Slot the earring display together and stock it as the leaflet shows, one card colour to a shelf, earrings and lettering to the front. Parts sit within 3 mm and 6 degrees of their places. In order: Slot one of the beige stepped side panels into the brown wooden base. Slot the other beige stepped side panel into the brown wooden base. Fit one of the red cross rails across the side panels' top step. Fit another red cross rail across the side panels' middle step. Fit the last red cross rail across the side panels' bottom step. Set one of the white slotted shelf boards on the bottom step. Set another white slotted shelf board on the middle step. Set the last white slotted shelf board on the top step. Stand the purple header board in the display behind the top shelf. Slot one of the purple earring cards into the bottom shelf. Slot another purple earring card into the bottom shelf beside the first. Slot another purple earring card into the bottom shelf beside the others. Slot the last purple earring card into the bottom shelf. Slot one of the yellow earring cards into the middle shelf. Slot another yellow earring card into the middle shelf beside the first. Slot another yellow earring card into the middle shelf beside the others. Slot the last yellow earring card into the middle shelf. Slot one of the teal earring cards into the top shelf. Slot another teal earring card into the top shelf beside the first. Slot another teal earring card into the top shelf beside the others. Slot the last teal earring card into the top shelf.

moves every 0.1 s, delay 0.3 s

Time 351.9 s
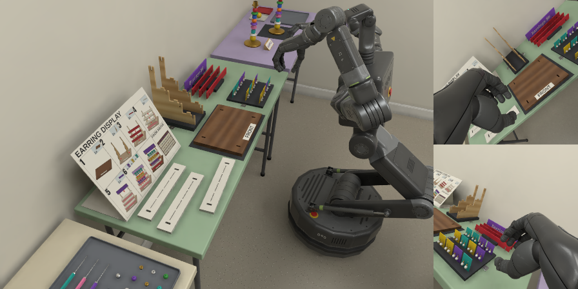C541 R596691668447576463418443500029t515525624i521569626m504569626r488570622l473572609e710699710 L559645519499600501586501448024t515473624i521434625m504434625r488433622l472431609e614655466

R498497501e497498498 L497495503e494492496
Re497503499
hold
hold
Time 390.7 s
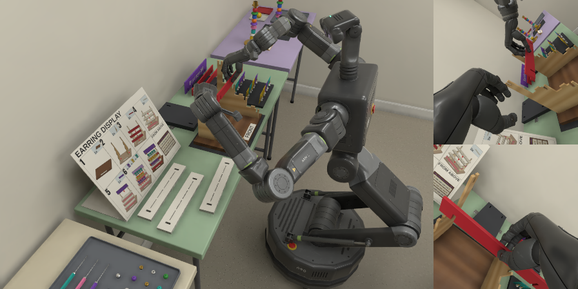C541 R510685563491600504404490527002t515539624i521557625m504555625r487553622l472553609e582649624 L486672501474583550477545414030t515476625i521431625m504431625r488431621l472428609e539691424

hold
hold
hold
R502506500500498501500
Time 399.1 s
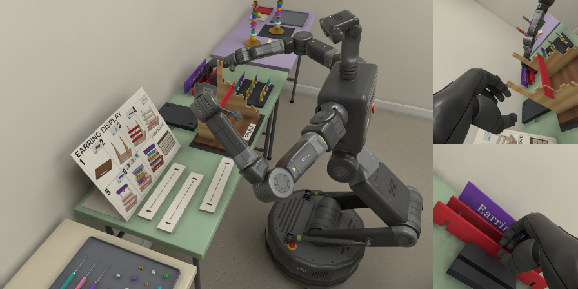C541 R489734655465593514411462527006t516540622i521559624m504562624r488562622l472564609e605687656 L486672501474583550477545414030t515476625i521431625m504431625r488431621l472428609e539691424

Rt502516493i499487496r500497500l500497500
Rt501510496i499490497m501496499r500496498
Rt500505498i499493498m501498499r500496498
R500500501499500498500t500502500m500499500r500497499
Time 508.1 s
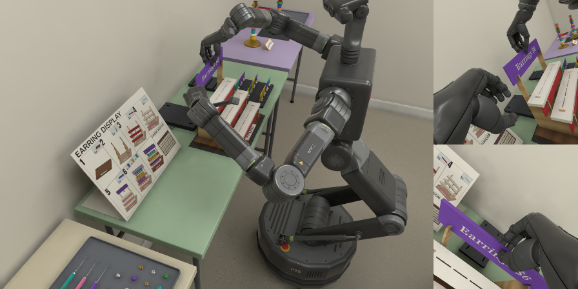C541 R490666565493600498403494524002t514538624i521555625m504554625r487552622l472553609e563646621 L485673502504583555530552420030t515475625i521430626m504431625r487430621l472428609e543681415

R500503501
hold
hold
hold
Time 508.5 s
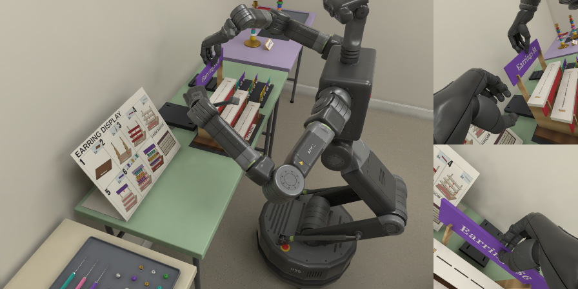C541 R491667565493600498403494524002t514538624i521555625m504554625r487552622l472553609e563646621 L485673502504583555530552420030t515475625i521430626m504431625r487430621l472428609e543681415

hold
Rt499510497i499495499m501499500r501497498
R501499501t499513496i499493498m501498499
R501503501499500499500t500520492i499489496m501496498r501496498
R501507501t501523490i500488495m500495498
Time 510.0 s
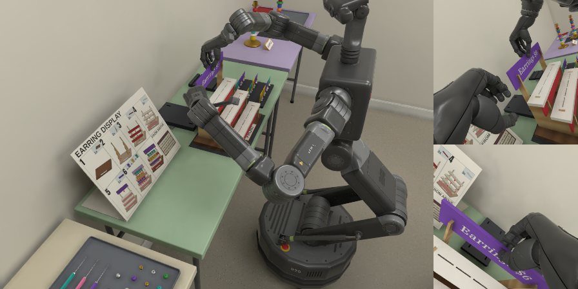C541 R491671565494600498403494524000t514539624i519555625m504554626r488551621l472552609e563649622 L485673502504583555530552420030t515475625i521430626m504431625r487430621l472428609e543681416

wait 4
Rt501517494i500491497m500496498r500498499
Rt500505498i500497499m500499499r500499500
Rt500499500i500501500m500501500r500501500l500501500
Rt500499500i500501500m500501500r500501500l500502500
Rt500499500i500502500m500502500r500502500l500503500
Rt500498500i500503500m500503500r500503500l500503500
Rt500494500i500506500m500508500r500509500l499508500
Rt501490500i501509500m500511500r500511500l500513500
Rt501493500i501506500m500508500r500509500
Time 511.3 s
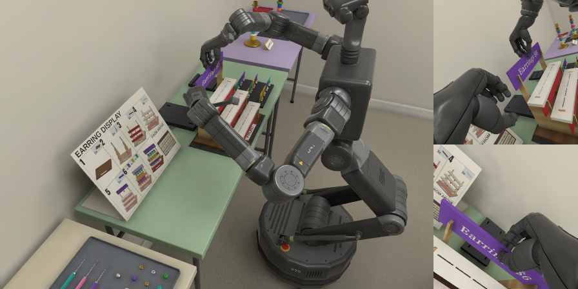C541 R490671565494600498403495524005t514536624i519557625m504555626r488553622l472553609e563649622 L485673502504583555530552420030t515475625i521430626m504431625r487430621l472428609e543681416

R502498500i501504500r500506500l500508500
Rl501503500
hold
R501498500
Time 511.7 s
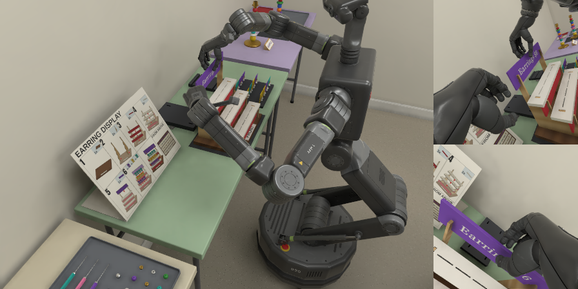C541 R490671565494600498403495524022t515528624i520565625m504565626r488564622l472565609e563649622 L485673502504583555530552420030t515475625i521430626m504431625r487430621l472428609e543681415

R502493501
R502489501
hold
hold
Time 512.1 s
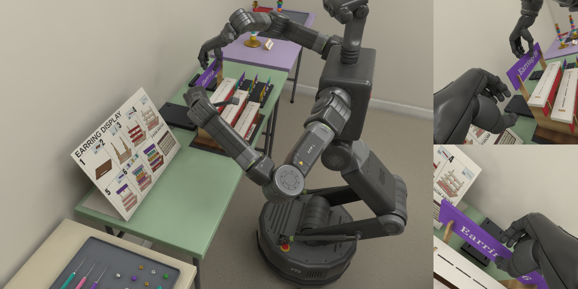C541 R490670565494600498403495524024t515527624i521566625m504566626r488567622l473568609e563649622 L485673502504583555530552420030t515475625i521430626m504431625r487430621l472428609e543681415

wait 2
Rt500499500i500503501m500499499
Rt500490502i499513503m500490492r500495497l500499499
Rt500476502i497527502m501481475r501479482l503485494
Rt500467499i495532498m502481461r502474465l506473478
Rt500471496i495525495m501488464r503481452l506473461
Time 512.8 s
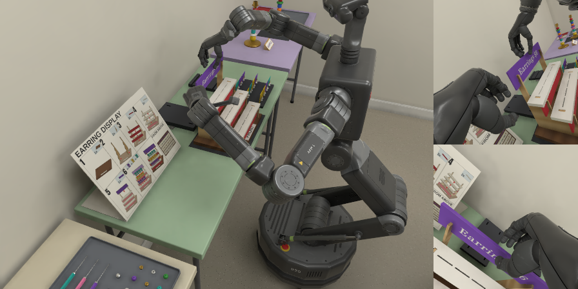C541 R491668565494600498403495524024t515527624i521567625m504566625r488567622l473568609e563647621 L485673502504583555530552420030t515475625i521430626m504431625r487430621l472428609e543681415

Ri497513496m501496478r501495465l503487459
Rt500492498m501500489r500501482
Rm501500494r500501496l500501492
Rr500500498l500500498
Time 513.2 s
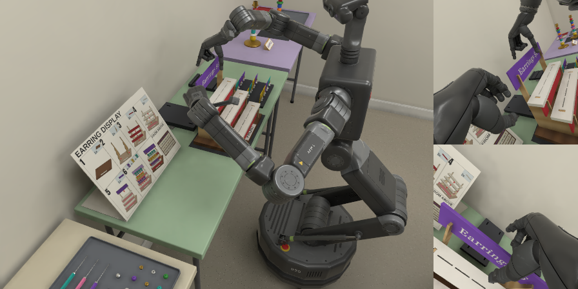C541 R491668565494600498403495524062t515496625i516601625m505544586r490539585l479541586e563647621 L485673502504583555530552420030t515475625i521430626m504431625r487430621l472428609e543681415

Rl500500498
Rl500500498
hold
hold
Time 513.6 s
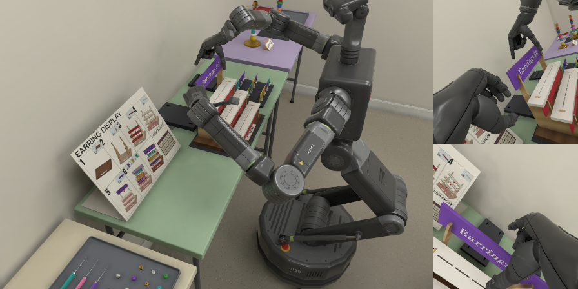C541 R491668565494600498403495524071t515488623i515604624m507543575r490540567l479539561e563647621 L485673502504583555530552420030t515475625i521430626m504431625r487430621l472428609e543681415

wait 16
R506495511t500510502i500496501 L501496501500499500500
R512492522t500515501i500491501 L500495502
R520497538500502501500t500516501i500488501 L499498504500497500500
R525505547t500512500i500491500 L497503506500496499500
R527511553501502501500t500512500i500490499 L496507507500494499500
R526512553501502501500t500513500i500490500 L495509507501493499500
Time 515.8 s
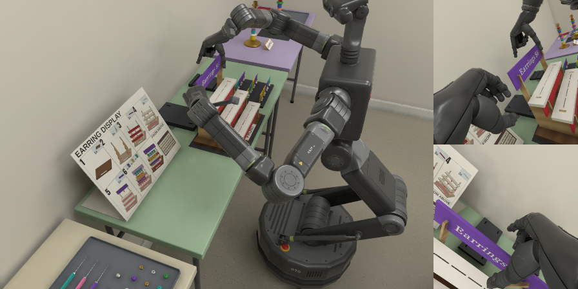C541 R492667569494600498403494524060t515496624i515599626m507543575r490540566l479539560e565647624 L484673502504583555531552420030t515475625i521430626m504431625r487430621l472428609e543681416

R525514553501503501500t500512500i500489500 L495511507501493499500
R524515551501503501500t500510500i500488500 L494512507500493498500
R523519552501503501500t500509500i500488500 L494511507500493498500
R521522551501503502500t500508500i500487500 L494511508500492499500
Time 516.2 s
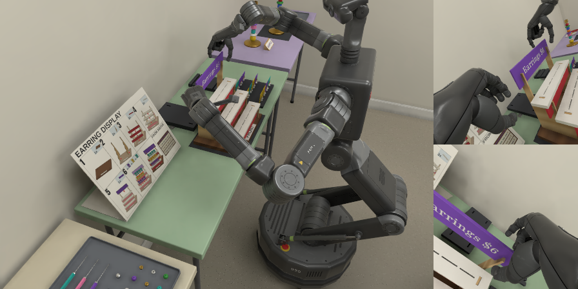C541 R502670588492600499404492527037t515512624i515585625m507543575r490540566l479539560e576651641 L482675505501583556537552423030t515475625i521430626m504431625r487430621l472428609e544681415

R520526551501503502500t500509500i500489500 L494512508500492499500
R518529549501503502500t501508498i501489497m500500499r500500499l500501499 L494511508501492499500
R515532548501504502500t500499500i500497500m499500500r500500499l501500500 L493511507501493499500
R512535546501504502500t500499500r500501500 L494511507501493499500
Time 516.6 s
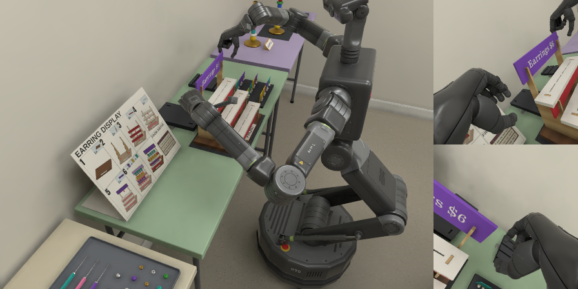C541 R510678609490599500405490531018t515524624i515570626m507543574r490540566l479539560e592658654 L479680507497583556546551427030t515475625i521430626m504431625r487430621l472428609e545681415

R510539542501504502500t501514496i502487496m500500498r500500499l500500499 L496511506500494499500
R508542537501503501500t500500501i499500500m500501500r500500501l500501500 L497510505500495499500
R506541525501502501500t500504500i500496499r500499500l500501500 L498508503
R503536513t499494502i498508502r500500501l500500501 L499507502500498500500
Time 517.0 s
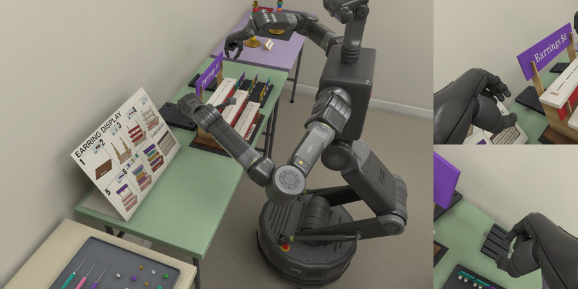C541 R516691628487599502407487535010t515528624i515563625m506543574r490540566l479539559e608666662 L476685510493582557554551433030t515475625i521430626m504431625r487430621l472428609e545682415

R502522504i499505501 L500504500
R501508501
hold
hold
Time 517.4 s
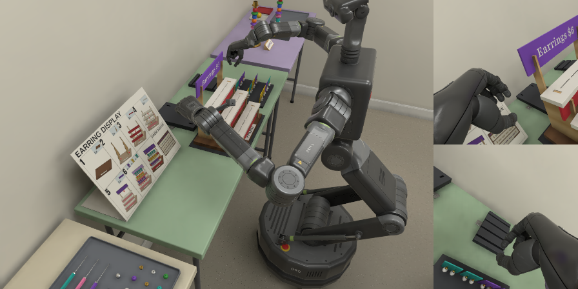C541 R518707639486599503409485538003t515533624i516559624m506544574r490540566l479540559e617673664 L475689512491582556558550436030t515475625i521430626m504431625r487430621l472428609e545683415

hold
hold
R500499500
hold
R500499500
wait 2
B497502499
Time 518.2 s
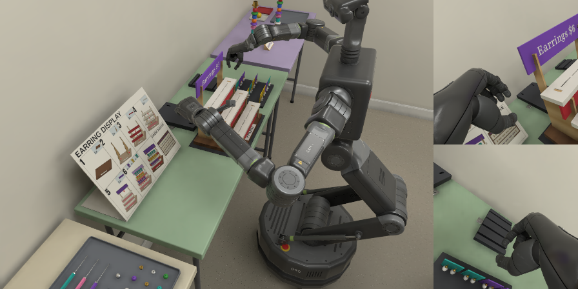C541 R518709639486599504409485538008t515530624i515563625m506544574r490540566l478539560e618674664 L475690511491582556558550436030t515475625i521430626m504431625r487430621l472428609e545682415

B488507497
L501498499 B475514493
B463521490
L505497494 B455526488
B449530487
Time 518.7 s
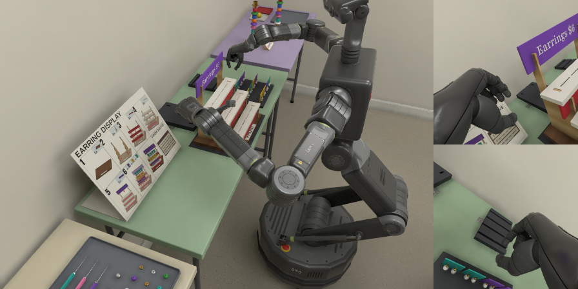C541 R519710638486599503409486538008t515530624i515563625m506544574r490540566l478539560e619674662 L475690511491583556558550435030t515475625i521430626m504431625r487430621l472428609e546682413

B449530487
B452528487
B460523489
B470517492
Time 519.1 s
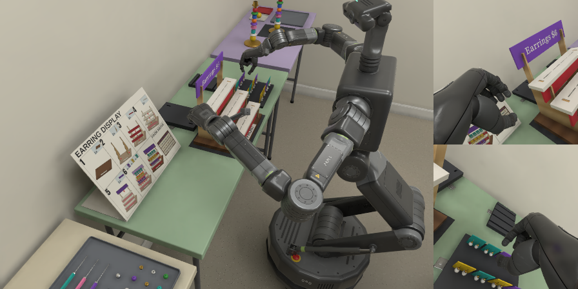C541 R536709624485599504410485541008t515530624i515563625m506544574r490540566l478539560e637673646 L489689498493582556555550434030t515475625i521430626m504431625r487430621l472428609e555682399

B483510496
hold
hold
hold
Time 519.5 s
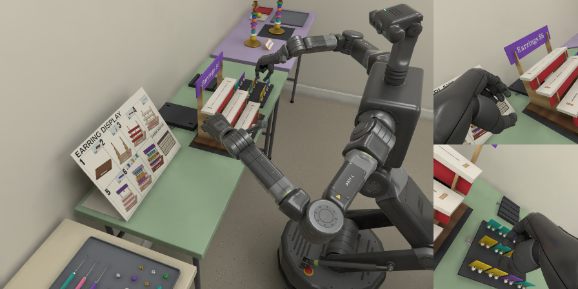C541 R552708609486599505412485544008t515530624i515563625m506544574r490540566l478539560e653674628 L500689485495582557553551432030t515475625i521430626m504431625r487430621l472428609e563683385

hold
hold
hold
hold
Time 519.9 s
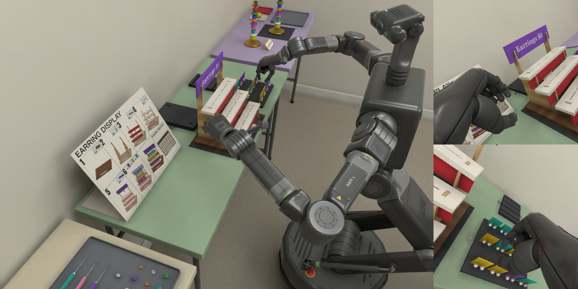C541 R552710609486599504412486545008t515530624i515563625m506544574r490540566l478539560e654674627 L500690486495582556553550432030t515475625i521430626m504431625r487430621l472428609e563683384

hold
hold
hold
hold
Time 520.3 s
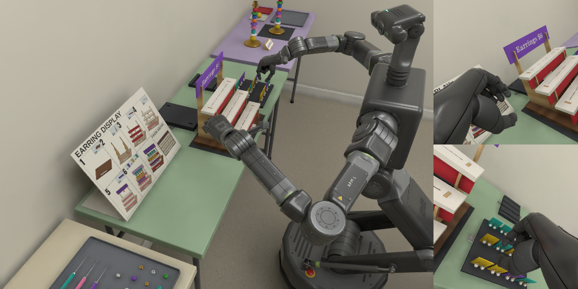C541 R552709609486599505412485545008t515530624i515563625m506544574r490540566l478539560e654674627 L500690485495582557553550432030t515475625i521430626m504431625r487430621l472428609e563682383

R505499508
R509502517500501501500
R514509529500502501500
R517517537501503501500
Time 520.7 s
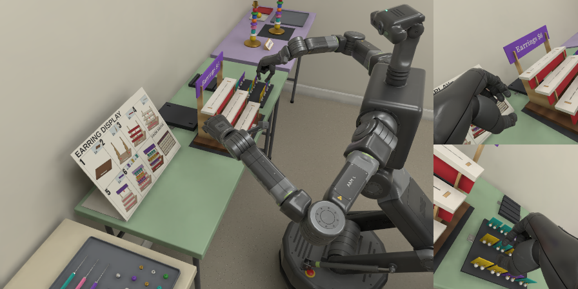C541 R552709609486599505412485544008t515530624i515563625m506544574r490540566l478539560e654674627 L500690485495582557553550432030t515475625i521430626m504431625r487430621l472428609e563682384

R519522542501503501500
R518522539501503502500
R515519531
R510515521
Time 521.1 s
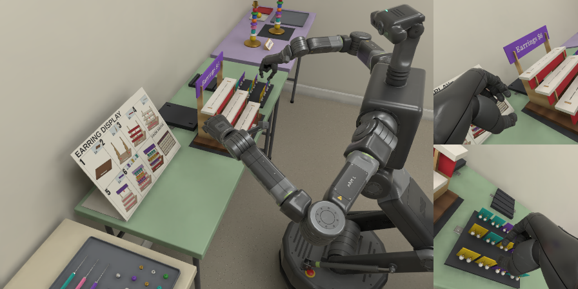C541 R558714621485599506413484547008t515530624i515563625m506544574r490540566l478539560e662674627 L500690485495582557553550432030t515475625i521430626m504431625r487430621l472428609e563682384

R505510510
R502507504500501501500
hold
hold
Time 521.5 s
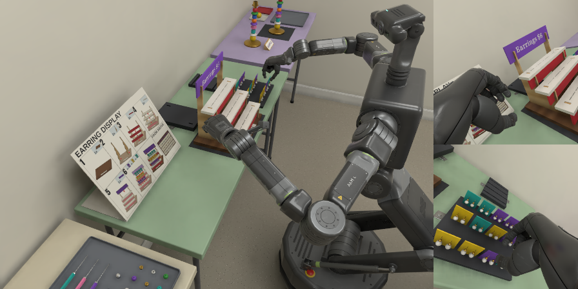C541 R562721632484598507414483549008t515530624i515563625m506544574r490540566l478539560e670675627 L501689485495582557553550432030t515475625i521430626m504431625r487430621l472428609e563683384

hold
R500506499
R499513499
R499516499
R499512500
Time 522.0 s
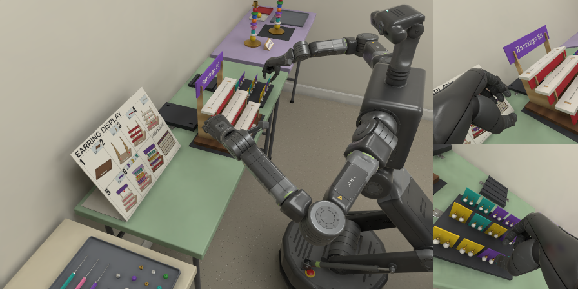C541 R563723633483598507415482549008t515530624i515563625m506544574r490540566l478539560e671676627 L500690485495582557553550432030t515475625i521430626m504431625r487430621l472428609e563682384

R500509500
R500505500
R500502500
hold
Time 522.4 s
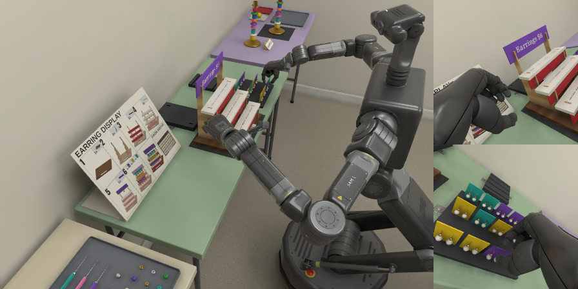C541 R562728632483598507415482549008t515530624i515563625m506544574r490540566l478539560e670677627 L500690485495582557553550432030t515475625i521430626m504431625r487430621l472428609e563682384

hold
hold
Rt500505500i500495500
hold
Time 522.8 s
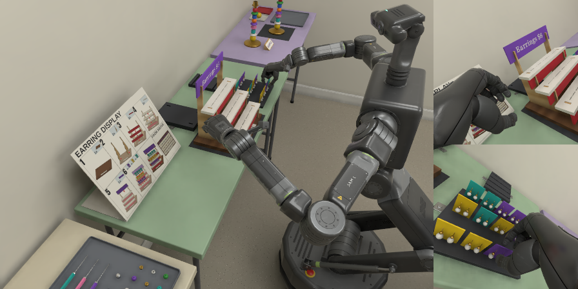C541 R562730632483598507415482549008t515530624i515563625m506544574r490540566l478539560e669678627 L500690485495582557553550432030t515475625i521430626m504431625r487430621l472428609e563682384

Rt500505500i500495500
Rt500504500i500495500
Rt500504500i500495500
Rt500504500i501494500
Rt500504500i501495500
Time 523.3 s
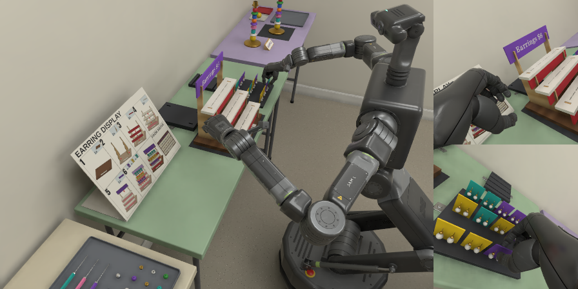C541 R562730632483598507415482549001t515535624i516558626m506544574r490540566l478539560e669678627 L500690485495582557553550432030t515475625i521430626m504431625r487430621l472428609e563682384

Rt500505500
Rt501503499i501495498
Rt501506497i501491497m500499498r500500498l501500498
Rt501510495i502487495m500500497r500500497
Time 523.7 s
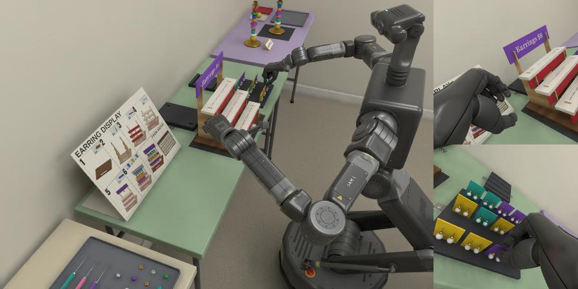C541 R562730632483598507415482549000t515539625i516554626m506544574r490540566l478539560e669678627 L500690485495582557553550432030t515475625i521430626m504431625r487430621l472428609e563682384

Rt501511496m500500497r500500497l501500497
R501490500m500500497r500500497
R501475499m500500497r500500497l501500497
R501456499m500500497r500500497
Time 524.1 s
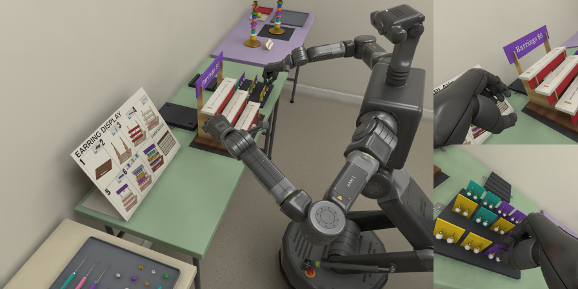C541 R562730632483598507415482549000t515540624i517552626m506544572r490540564l479539558e669678627 L500690485495582557553550432030t515475625i521430626m504431625r487430621l472428609e563683384

R501446499m500500497r500500497l500500498
R500440498m500500497r500500497l500500498
R498438497500500499500e492482502
R494450491m500500497r500501498l500501498
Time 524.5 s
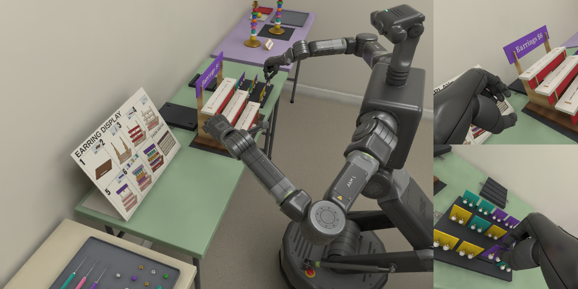C541 R562719632483598507415482549000t515540624i517552626m506544568r490540561l479539555e670676627 L500690485495582557553550432030t515475625i521430626m504431625r487430621l472428609e563682384

R489471482500499498500
R484490469
R481498455t502511496m500501498r499501499l500501499
R479500446
